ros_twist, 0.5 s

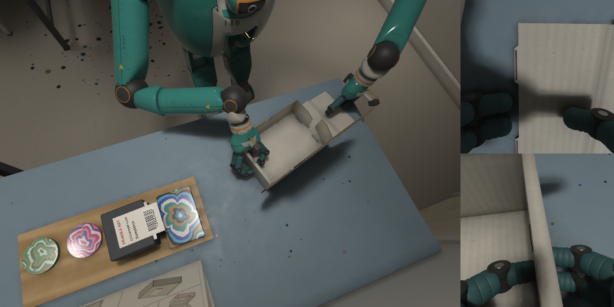R 532 -163 16, 64 1 -76, 5 -100 3, 5, tips 0 -9 128, 12 13 131, -12 14 131. L 467 207 2, 3 -13 -99, 13 -98 13, 43, tips 0 31 129, 12 -29 130, -12 -29 129. Base. Camera 671 -355 742, -28 20 -94, 47 88 4

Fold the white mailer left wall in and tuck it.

right_twist: {linear: {x: 0.000, y: 0.000, z: 0.000}, angular: {x: 0.00, y: 0.00, z: 0.00}}
right_gripper: {position: 0.000}
right_thumb: {thumb_x: 0.000, thumb_y: 0.000, thumb_z: 0.000}
right_index: {index_x: 0.000, index_y: 0.002, index_z: 0.002}
right_middle: {middle_x: 0.000, middle_y: 0.000, middle_z: 0.000}
left_twist: {linear: {x: 0.002, y: -0.020, z: 0.005}, angular: {x: 0.00, y: 0.00, z: 0.00}}
left_gripper: {position: 0.044}
left_thumb: {thumb_x: 0.000, thumb_y: 0.000, thumb_z: 0.000}
left_index: {index_x: 0.000, index_y: -0.001, index_z: 0.002}
left_middle: {middle_x: 0.000, middle_y: 0.000, middle_z: 0.000}
cmd_vel: {linear: {x: 0.000, y: 0.000}, angular: {z: 0.000}}
